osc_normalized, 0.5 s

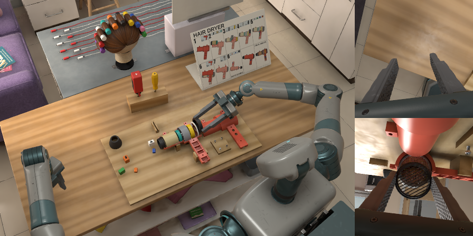R 590 -150 91, 16 87 -47, -98 18 0, 68. L 618 526 181, 0 0 -100, 35 -94 0, 63. Base. Camera -149 546 1502, 47 -36 -80, -61 -80 0

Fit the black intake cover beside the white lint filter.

[0.000, -0.001, -0.104, 0.006, -0.010, -0.013, 0.04, 0.000, 0.000, 0.000, 0.000, 0.000, 0.000, 0.02, 0.000, 0.000, 0.000]
